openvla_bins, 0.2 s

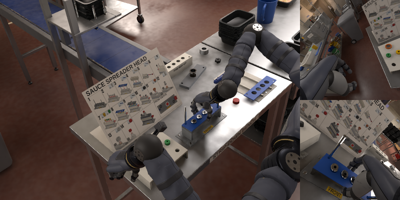R 224 64 1420, 7 74 67, -70 -44 56, 52, tips 14 12 124, 24 79 126, 6 79 126, -10 43 56, -22 42 51. L -70 231 999, 9 75 66, 87 26 -41, 14, tips 15 -26 124, 15 -67 125, 6 -43 75, -10 -40 66, -21 -39 60. Base. Camera 1070, -9 -75 -66

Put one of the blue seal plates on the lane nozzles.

128 128 127 128 127 127 100 128 121 128 128 132 128 128 132 129 128 128 128 128 128 128 128 128 128 128 128 128 37 128 128 128 128 128 128 128 128 128 128 128 128 128 128 128 128 128 128
